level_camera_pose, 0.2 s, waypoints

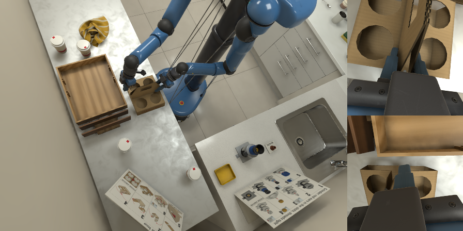R -71 1146 503, -15 96 -25, -54 13 83, 0. L 117 1195 546, -62 73 -29, -43 0 90, 28. Base. Camera 2145, 18 94 29, 98 -19 0
R482787376485596475446513583000 L529799387438573471457500590028 B500500500

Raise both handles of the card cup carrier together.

R482787375485596475446513583000 L529799386438573471457500590018
